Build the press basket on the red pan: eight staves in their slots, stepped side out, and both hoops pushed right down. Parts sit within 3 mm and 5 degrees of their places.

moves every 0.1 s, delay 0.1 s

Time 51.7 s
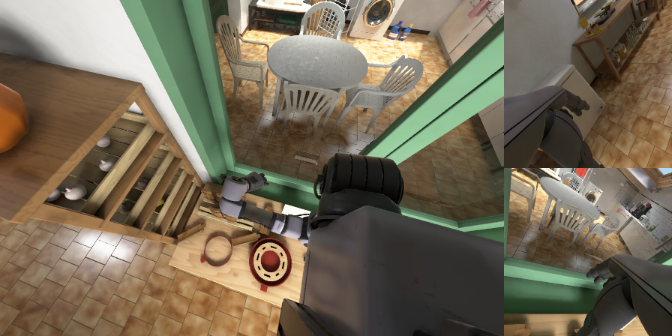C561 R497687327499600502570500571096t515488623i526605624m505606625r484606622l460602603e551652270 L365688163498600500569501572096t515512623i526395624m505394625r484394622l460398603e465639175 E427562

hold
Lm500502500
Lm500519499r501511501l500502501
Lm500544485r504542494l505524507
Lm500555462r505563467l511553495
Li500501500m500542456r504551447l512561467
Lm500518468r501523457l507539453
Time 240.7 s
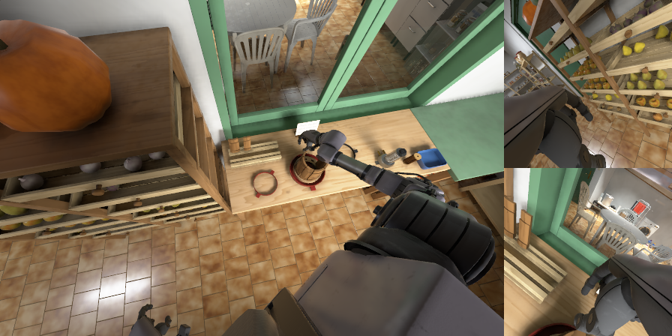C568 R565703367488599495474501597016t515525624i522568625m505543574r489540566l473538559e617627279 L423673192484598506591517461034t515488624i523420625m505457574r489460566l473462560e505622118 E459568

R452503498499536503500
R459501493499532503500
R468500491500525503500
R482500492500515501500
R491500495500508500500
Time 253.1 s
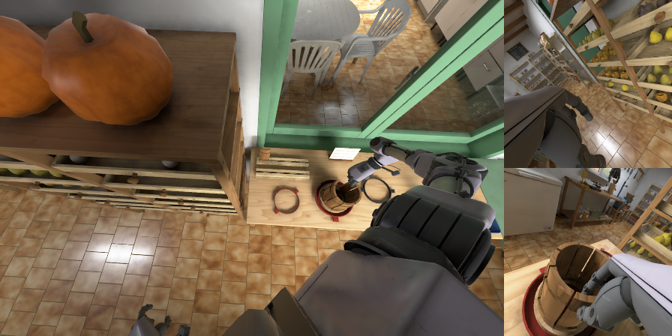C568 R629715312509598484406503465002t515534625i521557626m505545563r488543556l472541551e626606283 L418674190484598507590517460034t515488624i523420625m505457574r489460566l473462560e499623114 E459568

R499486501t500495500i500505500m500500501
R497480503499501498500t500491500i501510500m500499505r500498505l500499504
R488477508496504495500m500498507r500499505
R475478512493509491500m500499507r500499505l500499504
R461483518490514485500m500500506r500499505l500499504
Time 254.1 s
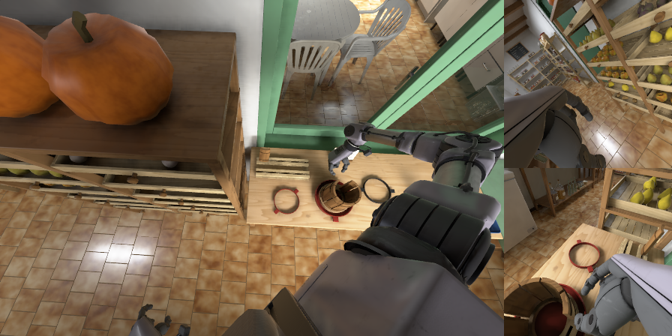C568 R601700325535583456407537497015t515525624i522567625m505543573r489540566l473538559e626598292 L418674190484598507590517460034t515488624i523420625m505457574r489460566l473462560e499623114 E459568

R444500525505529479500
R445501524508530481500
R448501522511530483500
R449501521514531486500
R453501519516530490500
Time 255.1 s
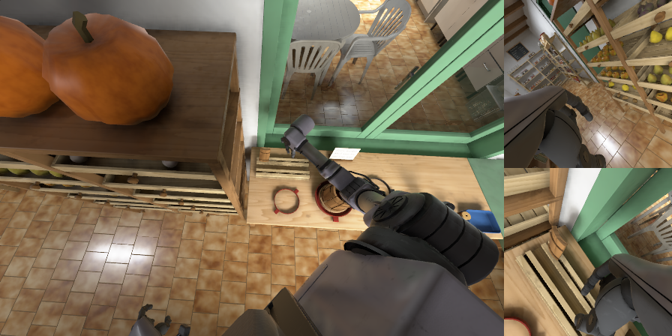C568 R545699350515588455487547587015t515525624i522568625m505543574r489540566l473538559e584644280 L418674191484598507590517460034t515488624i523420625m505457574r489460566l473462560e499623114 E459568

R462506512521528506500
R462508512522528508500
R466510510520525509500
R472511508517520509500
R480510505512514507500
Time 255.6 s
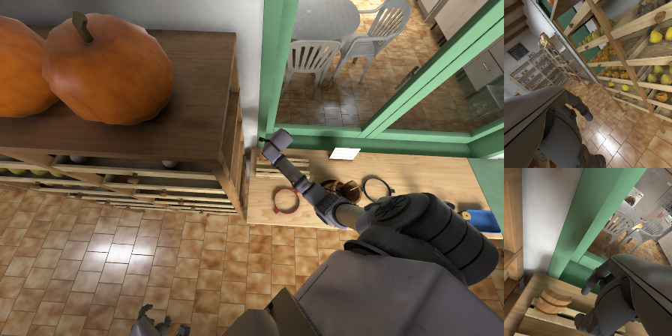C568 R524702359488599491533512594015t515525624i522568625m505543574r489540566l473538559e563652269 L418674190484598507590517460034t515488624i523420625m505457574r489460566l473462560e499623114 E459568

R490507501507508504500
R497504500503504502500
hold
R500501500
hold
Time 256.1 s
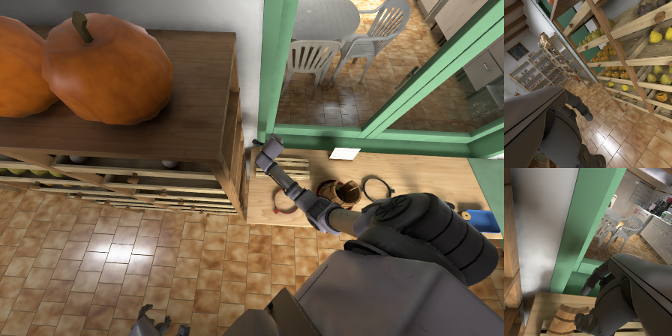C568 R518704362481598506546503589015t515525624i522568625m505543574r489540566l473538559e557653265 L418674191484598507590517460034t515488624i523420625m505457574r489460566l473462560e499623114 E459568

hold
R500502500
R499505500
R499510499
R499514499t500502500
R499516500t501501500i500499500
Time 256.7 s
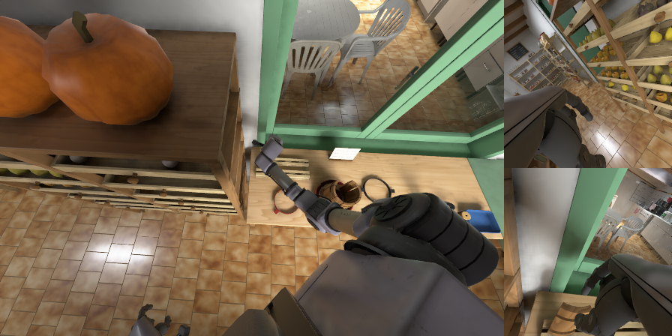C568 R518707361481598506546503589015t515525624i522568625m505543574r489540566l473538559e557653265 L418674191484598507590517460034t515488624i523420625m505457574r489460566l473462560e499623114 E459568

R499516501t501505499i500496499
R499514500t500501500i500500501
R499512500t500503500i500498500
R499508500t500503501i500497501
R500505501i500495500
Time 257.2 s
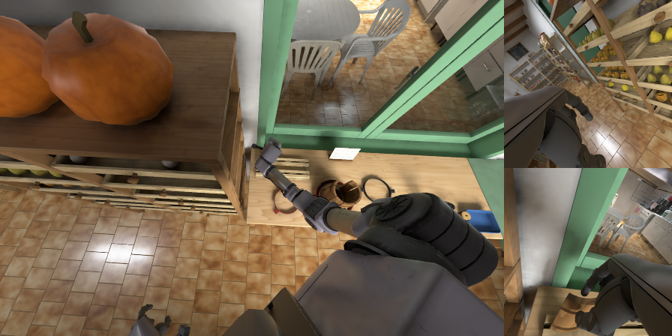C568 R517715361481598506546504589012t515528624i522566626m505543574r489540566l473538559e555652266 L418674190484598507590517460034t515488624i523420625m505457574r489460566l473462560e499623114 E459568

Rt500504500i500495500
Rt500505500i500494500
Rt500505500i500495500
Rt500505500i500495500
Rt500505500i500494500
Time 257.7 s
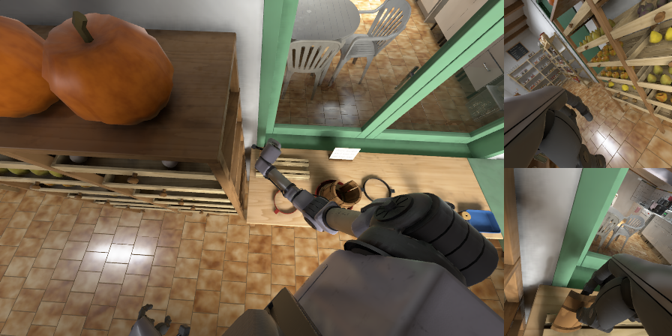C568 R517716362481598506546503589002t515534625i521558626m505543574r489540566l473538559e554652266 L418674191484598507590517460034t515488624i523420625m505457574r489460566l473462560e499623114 E459568

Rt500506498i499494498
Rt501512495i499487494m500500497r500500497l500500498
Rt502519492i498482491
Rm500500497r500500497l500500497
R499499500t504518493m500500497r500500497
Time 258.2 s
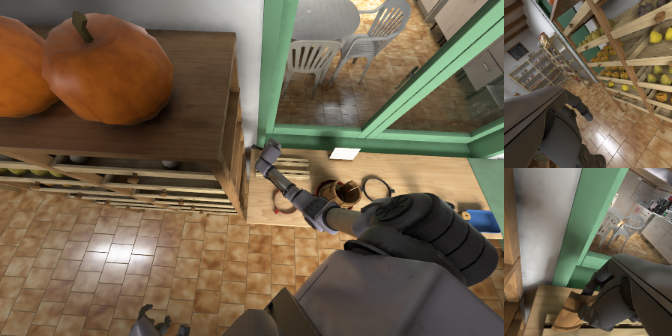C568 R517716362481598506546503589000t514537624i521555625m505543572r489540564l473538558e554652266 L418674190484598507590517460034t515488624i523420625m505457574r489460566l473462560e499623114 E459568

R499497500m500500497l500500498
R500494500500499501500i499482492m500500497r500500497l500500498
R502487500500498501500
R505482499500496500500t505518494m500500497r500501497l500501498
R512480497500489500500
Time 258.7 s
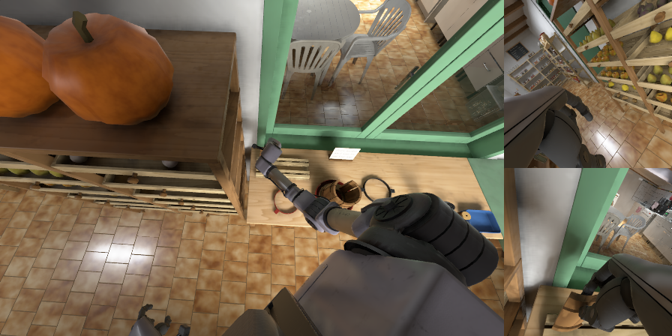C568 R517713361480598506545504589000t513537624i521555625m505543567r489540560l473538555e556652266 L418674190484598507590517460034t515488624i523420625m505457574r489460566l473462560e499623114 E459568

R522482493500480500500m500500497r500501498l500501498
R532485491500472500500
R537490489500467500500m500501498r500501498l500501498
R539494488500465500500
R540496487500464500500
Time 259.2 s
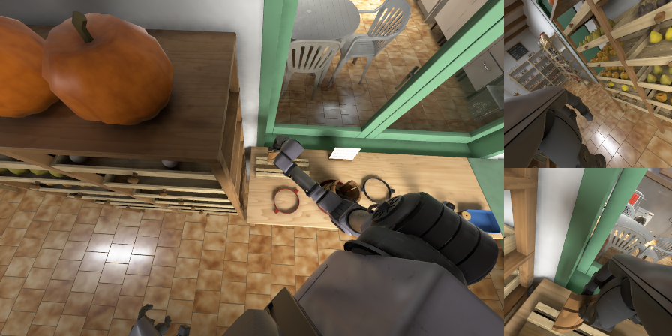C568 R530705357480598498505503600000t513537624i521555625m505544564r488542557l473539552e581650263 L418674191484599507590517460034t515488624i523420625m505457574r489460566l473462560e499623114 E459568

R540496488500464501500
R539497488499465501500
R540498488499465500500
R539498488500466500500t506518493m500501499r500501500l500501500
R537499489500467500500
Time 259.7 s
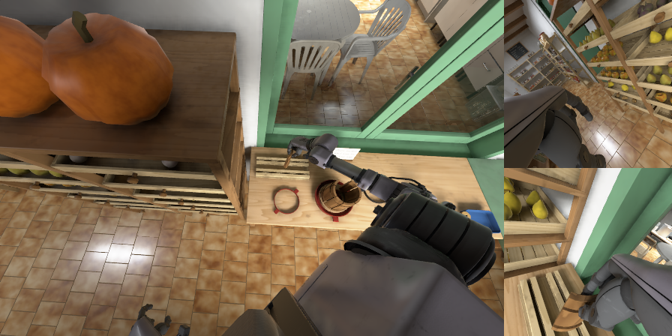C568 R552703349486598485442504581000t513537624i521555625m505544563r488542556l472539551e616626274 L418674191484599507590517460034t515488624i523420625m505457574r489460566l473462560e499623114 E459568

R536499489499467500500
R537499489499467500500
R539498488499465500500
R539499487499465500500
R540499486499464501500
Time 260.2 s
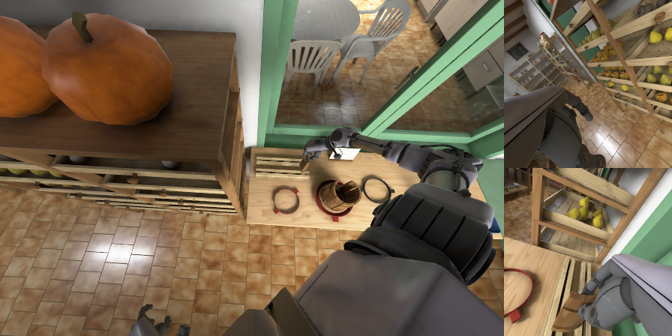C568 R572703341498598480405504531000t514537624i521556625m505545562r488543556l472540551e624604289 L418674191484599507590517460034t515488624i523420625m505457574r489460566l473462560e499623114 E459568

R541500486499464500500
R541501485499465499500
R540502484499465499500
R542503484499464499500
R541503484499465499500t507517493
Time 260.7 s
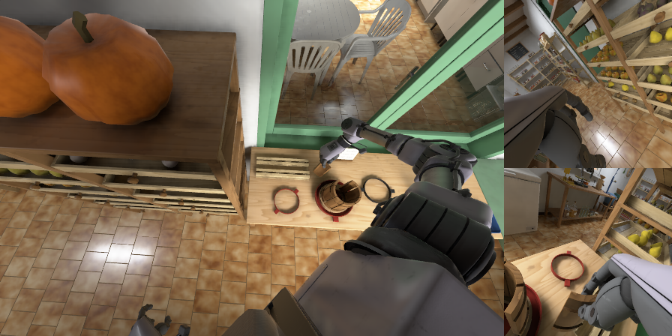C568 R594703333510598483407503464000t514537624i521556625m505545562r488543556l472540551e622606291 L418674190484598507590517460034t515488624i523420625m505457574r489460566l473462560e499623114 E459568

R540504482499465499500
R537506482500466499500
R531506484500470499500
R522506487500477498500
R513504492500486498500
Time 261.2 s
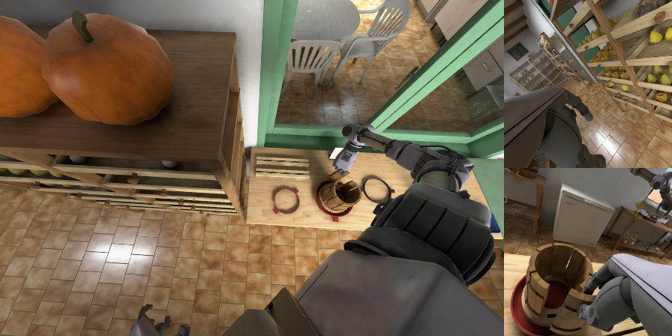C568 R614706324518598493446503416000t516537624i521556625m505545562r488543556l472540551e622608289 L418674190484598507590517460034t515488624i523420625m505457574r489460566l473462560e499623114 E459568

R506502496499494499500
R503501499
R501500500500500500500t504518493
hold
hold
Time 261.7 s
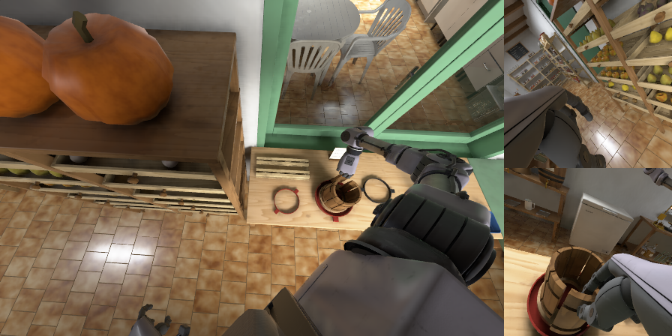C568 R617707322520598494458503409000t516537624i521556625m505545562r488543556l472540551e623609287 L418674190484598507590517460034t515488624i523420625m505457574r489460566l473462560e499623114 E459568

R500501499499499500500
R499501497498497500500
R499501495497497501500
R499502495498498501500
R500502494498498500500
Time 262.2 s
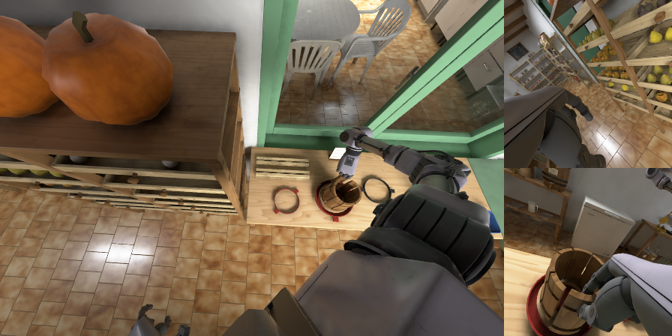C568 R617707321519598493461501408000t516537624i521556625m505545562r488543556l472540551e622611286 L418674190484598507590517460034t515488624i523420625m505457574r489460566l473462560e499623114 E459568

R500502494498498500500
R499501495
R500501495
R500502495
R500503497
